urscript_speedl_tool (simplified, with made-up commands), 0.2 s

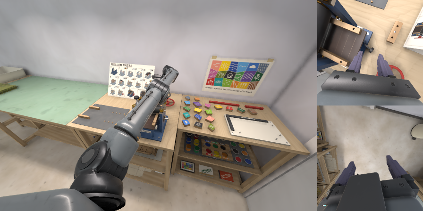R 298 342 -384, 0 100 0, 12 0 -99, 94. L -9 456 745, -39 90 -21, 0 23 97, 44. Base. Head 83 36. Camera 602, 0 59 80, 100 0 0

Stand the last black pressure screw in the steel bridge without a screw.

right: speedl(in_tool([0.000, 0.000, 0.000, 0.00, 0.00, 0.00]), a=5)
right: rq_move(0)
left: speedl(in_tool([-0.006, 0.015, 0.041, 0.13, -0.10, -0.70]), a=5)
left: rq_move(135)
set_base([0.000, 0.000, 0.00])
set_head([0.00, 0.00])
